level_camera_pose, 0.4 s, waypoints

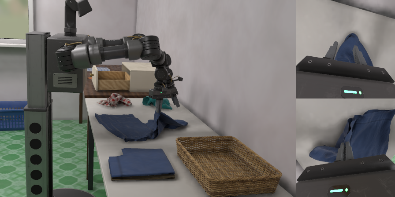R 89 521 1815, 0 100 0, -89 0 -46, 3. L 209 537 2037, 41 91 9, 22 0 -98, 48. Base. Camera 666, 1 24 97, 100 -6 0
R522630704500600500411500454003 L552634759541591509522500402048 B500500500

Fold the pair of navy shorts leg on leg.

R519631706506600505410507457004 L554633751540591507516500401048
